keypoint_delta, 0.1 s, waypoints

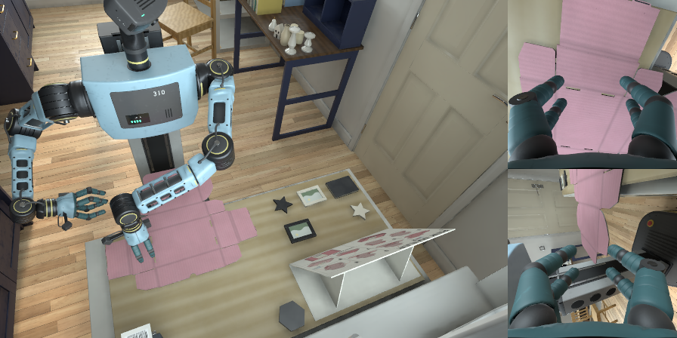R -456 964 607, 83 37 41, -33 93 -16, 40, tips 19 -28 131, 19 28 131, -19 28 131, -19 -28 131. L -291 983 462, 1 100 0, -53 0 85, 73, tips 18 44 131, 19 -45 131, -19 -46 131, -19 59 131. Base. Camera 1051, 6 77 63, 100 -8 0

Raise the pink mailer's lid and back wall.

R500500500501496501498505500t500500500i500500500m500500500r500500500 L527469502488499456511499545t500492500i500511500m500511500r500486501 B500500501
